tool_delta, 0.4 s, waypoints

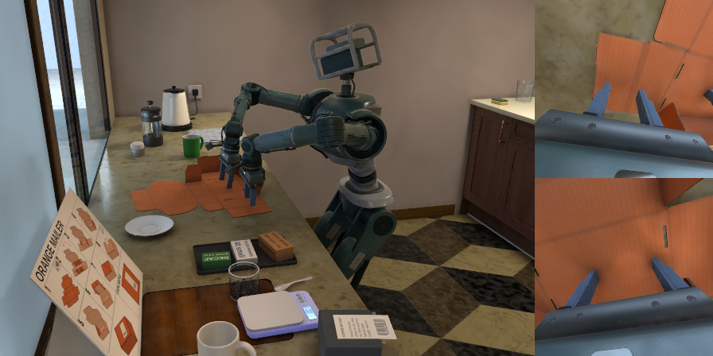R -164 676 1811, -17 98 -7, -37 0 93, 90. L -60 650 1570, -6 99 15, -36 -16 92, 44. Base. Camera 692, 0 34 94, 100 0 0

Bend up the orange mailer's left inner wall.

R495498518500498500500 L517464523508500499501 B500500500
